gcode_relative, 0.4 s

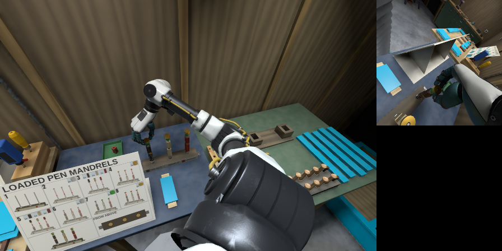R 429 -372 1006, 0 0 -100, 32 95 0, 17, tips 15 30 124, 24 62 125, 6 62 125, -10 43 56, -22 42 51. Base. Head -58 45. Camera 34 -76 1552, 38 -60 -71, -85 -53 0

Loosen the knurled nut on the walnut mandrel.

G91 G1 X1.1 Y0.4 Z-0.2 A0.2 B-0.1 C12.7 S2.4
